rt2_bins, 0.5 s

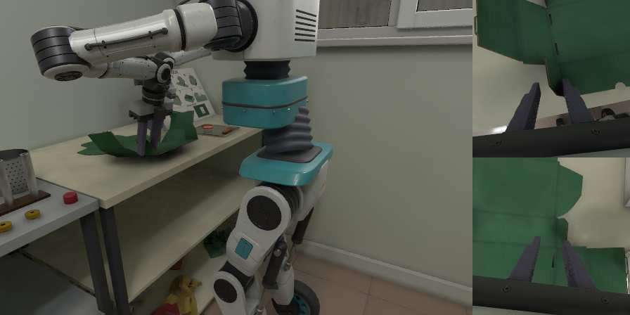R 557 -61 856, 32 -3 -95, -9 -100 0, 40. L 381 163 846, 31 -3 -95, -9 -100 1, 40. Base. Camera -336 837 1143, 47 -82 -33, -87 -50 -1

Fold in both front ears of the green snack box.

0 134 128 127 128 125 128 176 128 128 128 128 128 128 175 128 128 128
